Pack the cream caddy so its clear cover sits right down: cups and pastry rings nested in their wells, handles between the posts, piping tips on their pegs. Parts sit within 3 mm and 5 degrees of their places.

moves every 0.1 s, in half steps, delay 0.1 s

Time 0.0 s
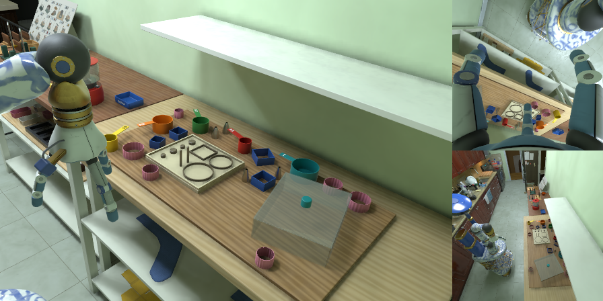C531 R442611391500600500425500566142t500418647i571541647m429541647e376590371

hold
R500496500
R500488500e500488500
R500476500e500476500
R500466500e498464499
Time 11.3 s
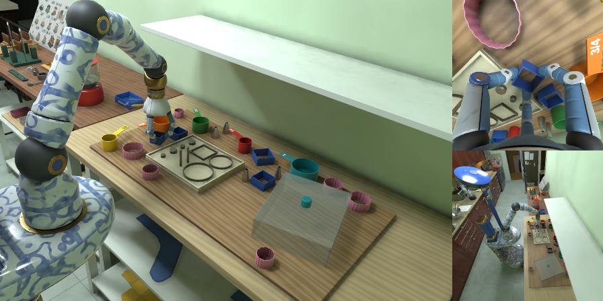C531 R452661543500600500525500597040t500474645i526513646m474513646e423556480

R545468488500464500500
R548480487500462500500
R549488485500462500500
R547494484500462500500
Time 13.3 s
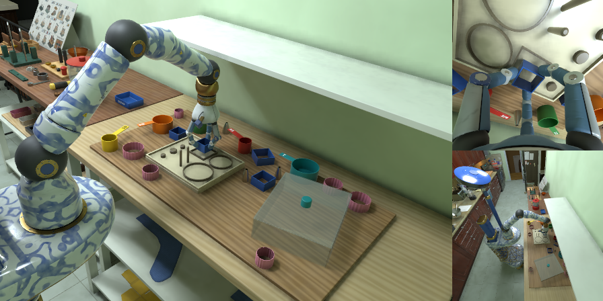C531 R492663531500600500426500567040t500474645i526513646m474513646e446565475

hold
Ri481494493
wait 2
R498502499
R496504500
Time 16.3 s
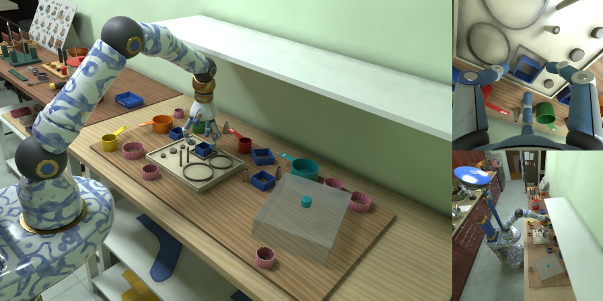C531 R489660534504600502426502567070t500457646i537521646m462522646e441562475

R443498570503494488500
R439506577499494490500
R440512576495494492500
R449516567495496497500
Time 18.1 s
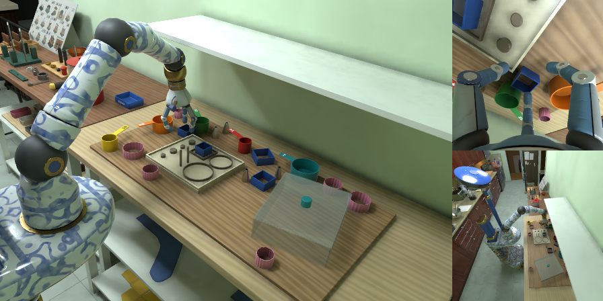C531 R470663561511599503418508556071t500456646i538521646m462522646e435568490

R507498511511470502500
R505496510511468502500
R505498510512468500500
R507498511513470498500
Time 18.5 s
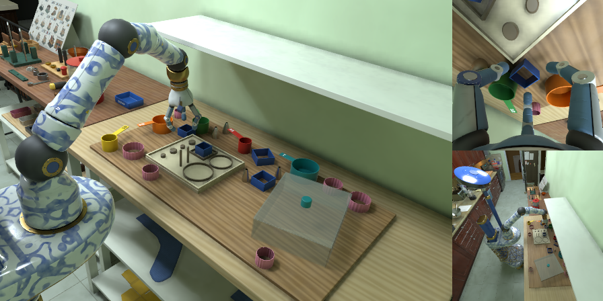C531 R471663563509599512407504537071t500456646i538521646m462522646e439568486

R506496513513470498500
R506496513513472498500
R505498510510478499500
R505500510506486499500
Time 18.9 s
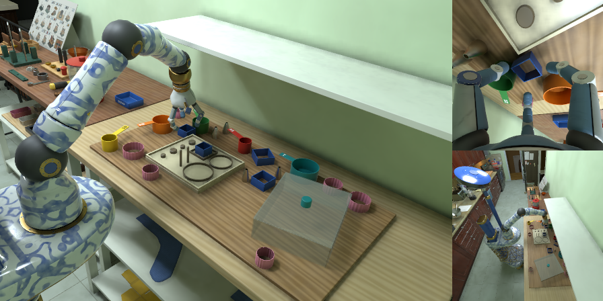C531 R472662566507597522402503518071t500456646i538521646m462522646e442567483

hold
hold
R500498500
hold
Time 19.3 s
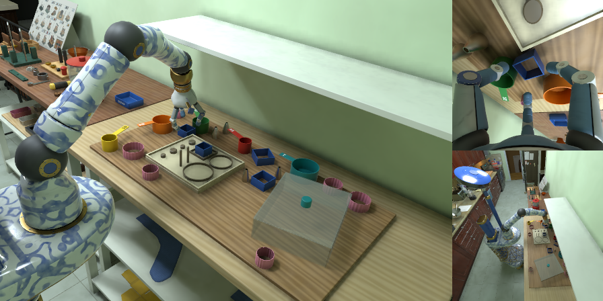C531 R473662567507597523401503516071t500456646i538521646m462522646e442568483

hold
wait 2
R500504500499500502500
R501508498495500504500
R503516499490500508500
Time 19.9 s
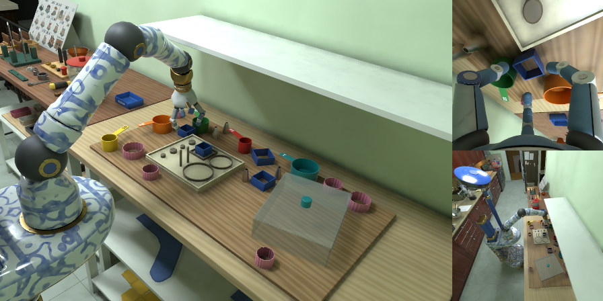C531 R473663567505597522401502516071t500456646i538521646m462522646e443569484

R503520502487500511500
R501526503487498511500
R501530503489498507500
R500524500
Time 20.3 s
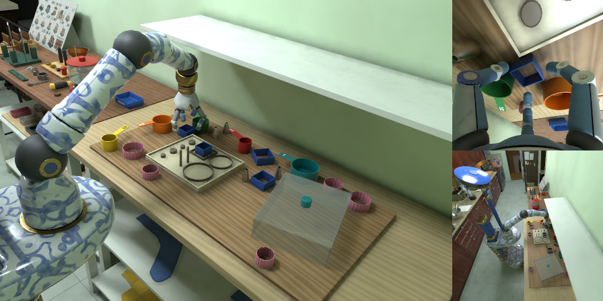C531 R473669567498599512401497515071t500456646i538521646m462522646e446576489

R500516500
hold
R500502500
R500500500
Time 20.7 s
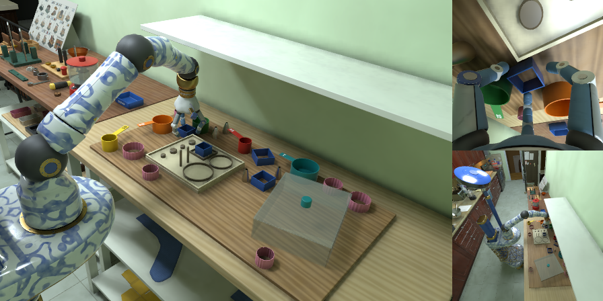C531 R473671567499599512401497515071t500456646i538521646m462522646e447577490

hold
Rt500502500i498499500m502499500
Rt500508500i493496500m507496500
Rt500512500i490495500m510494500
Rt500512500i490495500m510494500
Rt500502500i497499500m503498500
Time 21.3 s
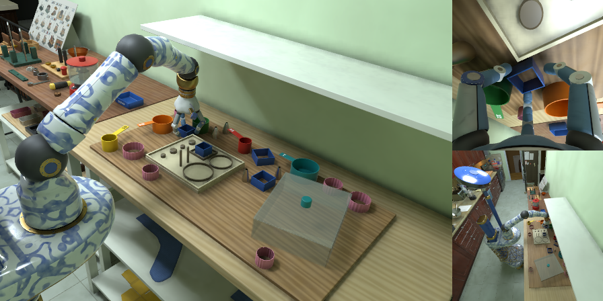C531 R473670567499599512401497515055t500465647i530518646m469519647e447577490

Rt500505498i493496498m508494497
Rt500511496i487492495m516489494
Rt500515495i485491494m518487493
R500498500i487493495
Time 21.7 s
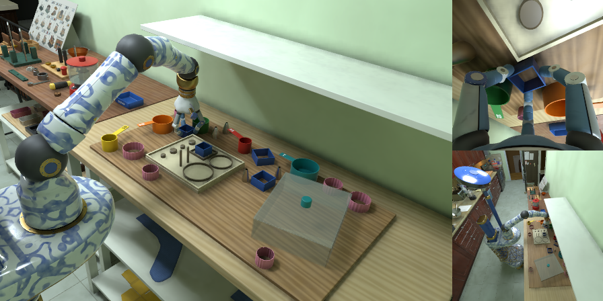C531 R473670567499599512401497515048t500466646i525514645m471518646e447577490

R500488500m516488493
R499476497501502498500
R496464488506512494500m515487493
R495456478512524488500
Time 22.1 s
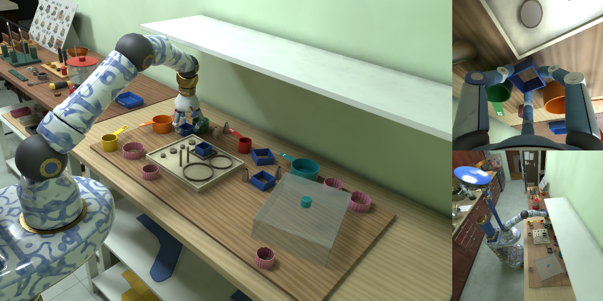C531 R473667567500599513401497516048t500466646i525514645m472518646e445573488

R501452472517540484500
R510454469517552484500
R522462469516560489500
R529470468515564495500
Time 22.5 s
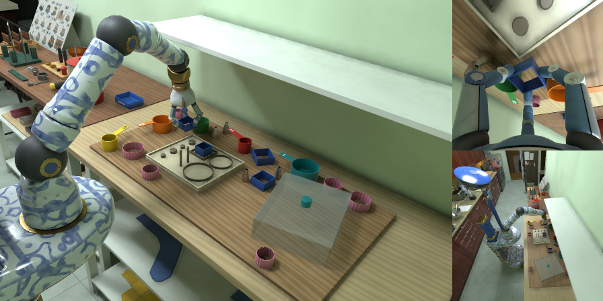C531 R474658561515596522411504546048t500466646i525514645m471518646e435561480

R534480464512564500500
R534488460511564505500i488493495m515486493
R535492454508564510500
R534496448503566514500
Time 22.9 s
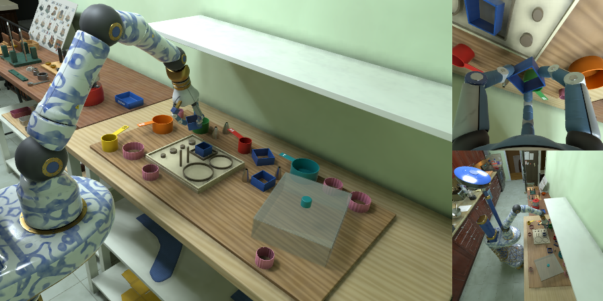C531 R482654552524595521446495584048t500466646i524514645m471517646e430557477

R531498446499564516500
R526500443498564518500
R524504442496562518500
R523506444494558517500i489494495m514485493
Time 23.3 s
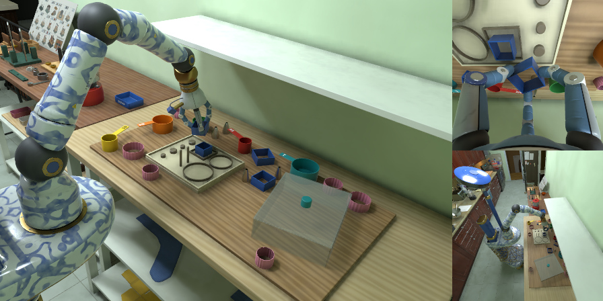C531 R488654540519598510490492599048t500466646i524514645m471517646e431557476

R519508453492550516500
R513508463493538512500
R506512478494522506500
R504514490496510502500i491493497m516486493
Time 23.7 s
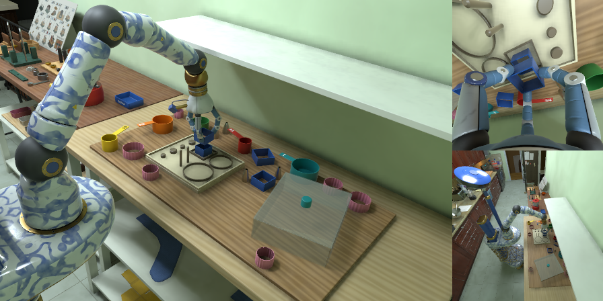C531 R491656532513599502518496598048t500466646i523514644m470517646e433559477

R501510498
R500504500
hold
hold
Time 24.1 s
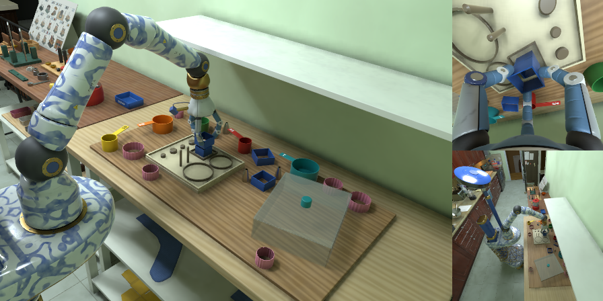C531 R491658532512599500520497598048t500466646i524514645m470517646e434559478

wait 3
R499502502
R499504502497500501500
R499506502
R500506500498500499500
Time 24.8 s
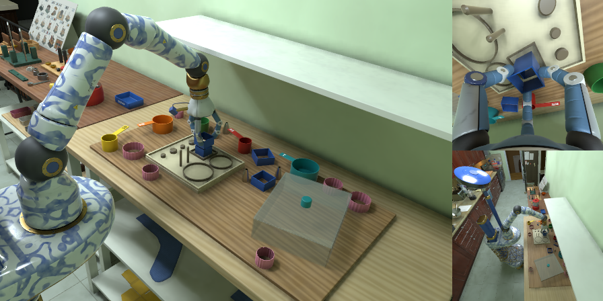C531 R491658532512599499520498598048t500466646i524514645m470517646e434560479

R500508500
R500512500
R500518500t500515495i492493496m515485493
R500522500500502500500
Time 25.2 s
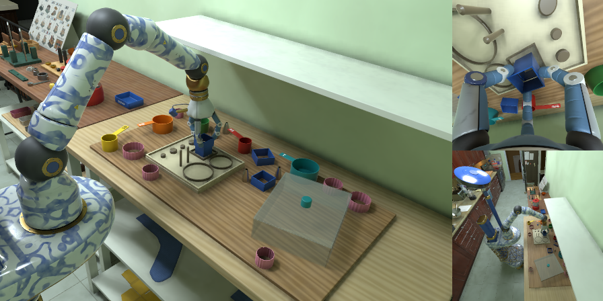C531 R491661532512599499520499598048t500466646i524514645m470517646e435561480

R500524500
R500526500
R500520500
R500514500
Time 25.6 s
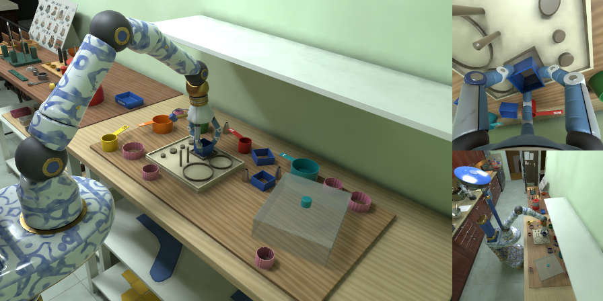C531 R491666532512599499521499598048t500466646i524514645m470516646e436562481

hold
hold
hold
R500500500t500508498i496497499m508492497
R500502500t500501500i499500500m501500500
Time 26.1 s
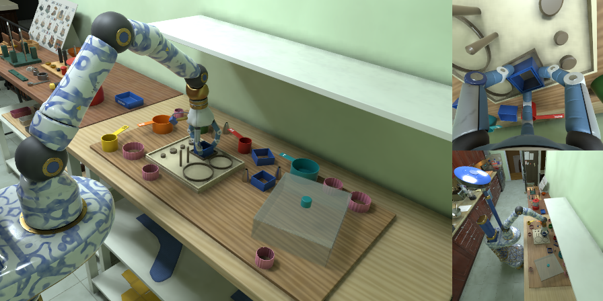C531 R491667532512599499521499598049t500465646i524514645m470517646e436563481

Rt500499500i501500500m499500500
Rt500499500i501501500m499500500
Rt500498500i502501500m498500500
R500498500t500498500i503501500m498501500
R500488500t500491500i511506501m492504500
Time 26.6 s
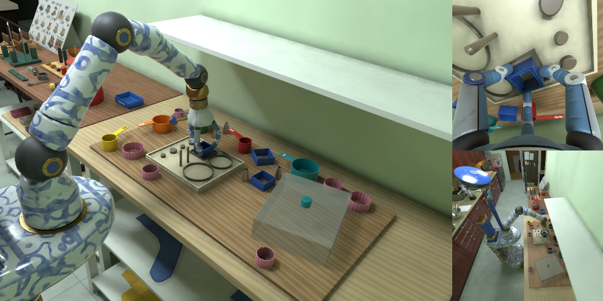C531 R491667532512599499521499598054t500462647i526515645m467518646e436563482

R500476500t500489500i514508501m490506500
R501466498t500492500i512507501m493505500
R508462495
R525466482503502499500
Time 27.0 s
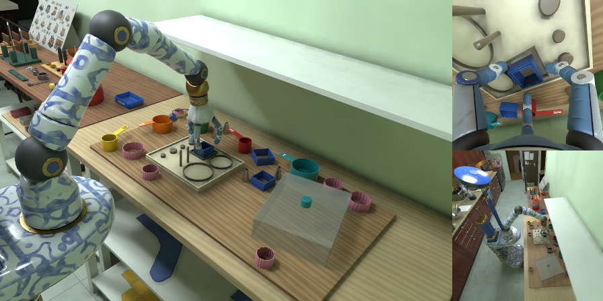C531 R491661532512599499521498598077t500453647i540523646m459523646e435561480

R542472470507502497500i502501500
R563482452509502496500
R579490440509502496500
R586498436508504498500
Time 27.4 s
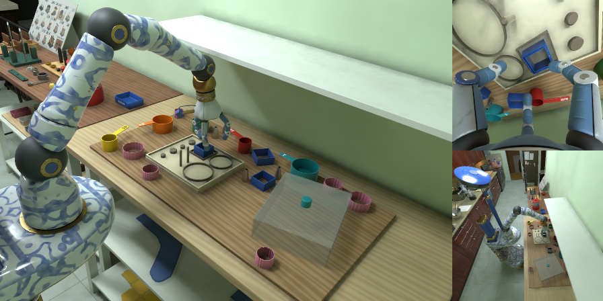C531 R503657523514599504522493597079t500453647i541524646m459524646e438559473

R587504434507504500500
R587508434506504501500
R588512432506502501500
R586516436505502503500
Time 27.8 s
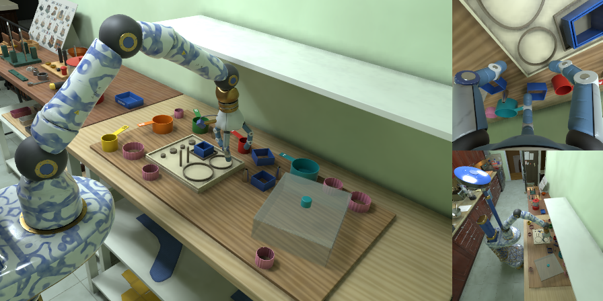C531 R519658511514599508525489596079t500453647i541524646m459524646e448563467

R583520438501504506500
R573520446
R558518458501502503500
R538512472
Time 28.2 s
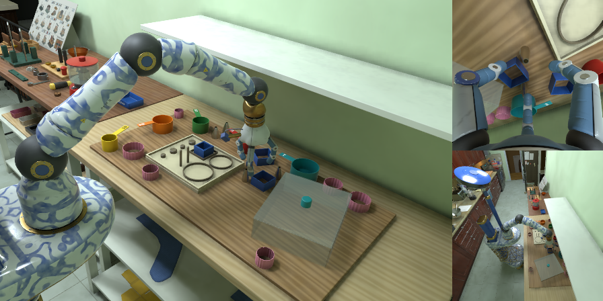C531 R535662499511599509527489596079t500453647i541524646m459524646e459572463

R525508482
R511504493
hold
hold
